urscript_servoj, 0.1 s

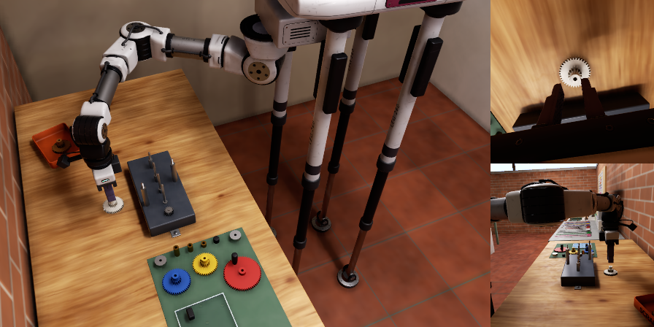R joints 31 93 -92 102 93 -87 64, 717 172 915, 0 0 -100, 12 -99 0, 27. Torso joints 652. Base. Camera 592 1016 1850, -20 -66 -73, -96 28 1
servoj([0.5473, 1.6305, -1.6040, 1.7858, 1.6193, -1.5235, 1.1159])
rq_move(193)
set_torso([0.652])
set_base([0.000, 0.000, 0.0000])

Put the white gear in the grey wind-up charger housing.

servoj([0.5511, 1.6096, -1.6303, 1.7839, 1.5943, -1.5013, 1.1101])
set_torso([0.660])
